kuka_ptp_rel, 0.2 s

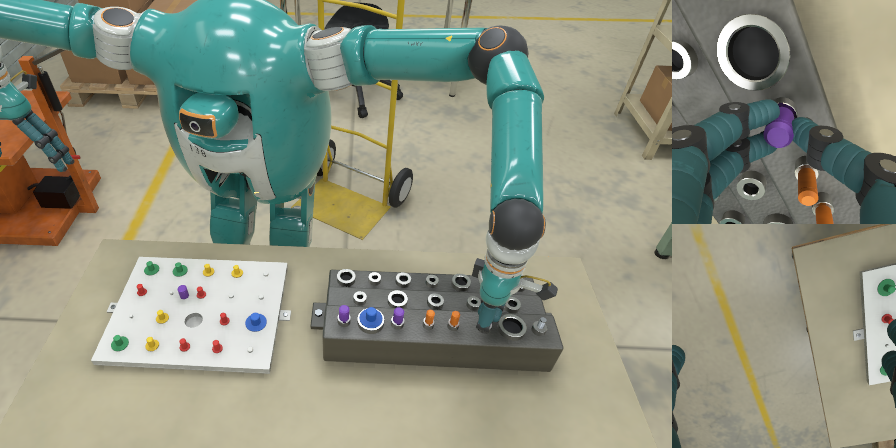R joints 95 94 -61 127 113 -95 -32, 340 -285 276, 0 0 -100, 0 100 0, 126, tips 0 -75 146, 12 74 147, -12 74 147. L joints 107 98 -122 82 -69 68 -19, 395 592 116, -6 3 -100, 96 -26 -7, 6, tips 0 12 145, 12 -11 147, -12 -11 146. Torso joints 469. Base. Camera 960 456 830, -71 -17 -69, -23 97 0

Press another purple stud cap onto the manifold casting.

R: PTP_REL {A1 0.11, A2 -0.40, A3 -0.03, A4 -0.21, A5 -0.08, A6 -0.17, A7 0.20}
L: PTP_REL {A1 -1.16, A2 -0.76, A3 -0.09, A4 -0.74, A5 0.65, A6 -1.06, A7 -0.49}
L: GRIP(0.0)
